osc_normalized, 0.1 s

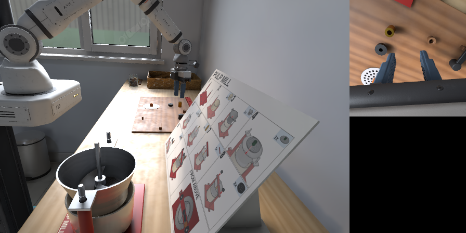R 626 228 948, 0 -1 -100, 51 -86 0, 40. Base. Camera 541 -743 1202, 7 93 -36, 100 -5 6

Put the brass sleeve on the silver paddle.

[0.022, 0.074, -0.015, 0.000, 0.000, 0.000, 0.27, 0.000, 0.000, 0.000]
